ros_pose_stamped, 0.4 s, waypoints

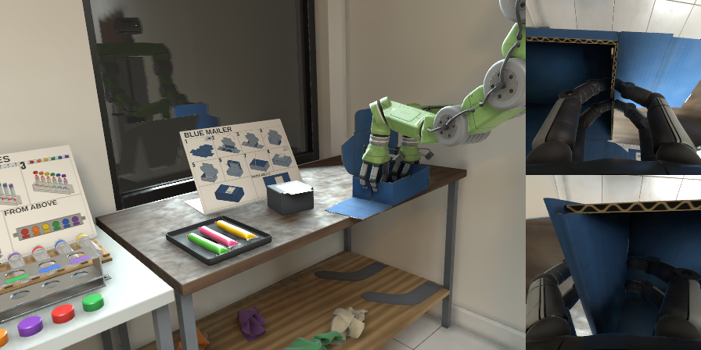R 595 -193 9, 8 1 -100, -7 100 0, 38, tips 19 -30 133, 18 24 129, -18 23 129, -18 -28 135. L 574 37 52, 16 1 -99, -9 100 -1, 0, tips 17 5 145, 18 -9 144, -18 -7 144, -18 7 144. Base. Camera -193 1085 426, 77 -59 -24, -62 -78 -7
right_pose: {position: {x: 0.5947, y: -0.1934, z: 0.0095}, orientation: {x: -0.037, y: 0.999, z: 0.003, w: 0.039}}
right_gripper: {position: 0.0379}
right_thumb: {thumb_x: 0.0187, thumb_y: -0.0296, thumb_z: 0.1325}
right_index: {index_x: 0.0184, index_y: 0.0243, index_z: 0.1291}
right_middle: {middle_x: -0.0184, middle_y: 0.0231, middle_z: 0.1289}
right_ring: {ring_x: -0.0184, ring_y: -0.0282, ring_z: 0.1350}
left_pose: {position: {x: 0.5738, y: 0.0374, z: 0.0521}, orientation: {x: -0.045, y: 0.996, z: 0.001, w: 0.078}}
left_gripper: {position: 0.0000}
left_thumb: {thumb_x: 0.0170, thumb_y: 0.0046, thumb_z: 0.1445}
left_index: {index_x: 0.0184, index_y: -0.0086, index_z: 0.1444}
left_middle: {middle_x: -0.0184, middle_y: -0.0068, middle_z: 0.1439}
left_ring: {ring_x: -0.0184, ring_y: 0.0065, ring_z: 0.1441}
base: {forward: 0.0000, left: 0.0000, turn_left: 0.000}

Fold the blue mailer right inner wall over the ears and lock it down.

right_pose: {position: {x: 0.5956, y: -0.1978, z: 0.0075}, orientation: {x: -0.037, y: 0.999, z: 0.002, w: 0.037}}
right_gripper: {position: 0.0273}
right_thumb: {thumb_x: 0.0187, thumb_y: -0.0241, thumb_z: 0.1291}
right_index: {index_x: 0.0184, index_y: 0.0171, index_z: 0.1281}
right_middle: {middle_x: -0.0184, middle_y: 0.0148, middle_z: 0.1278}
right_ring: {ring_x: -0.0184, ring_y: -0.0232, ring_z: 0.1283}
left_pose: {position: {x: 0.5728, y: 0.0380, z: 0.0433}, orientation: {x: -0.046, y: 0.996, z: 0.002, w: 0.076}}
left_thumb: {thumb_x: 0.0172, thumb_y: -0.0058, thumb_z: 0.1384}
left_index: {index_x: 0.0184, index_y: 0.0075, index_z: 0.1373}
left_middle: {middle_x: -0.0184, middle_y: 0.0091, middle_z: 0.1358}
left_ring: {ring_x: -0.0184, ring_y: -0.0092, ring_z: 0.1362}
base: {forward: -0.0002, left: 0.0001, turn_left: 0.000}
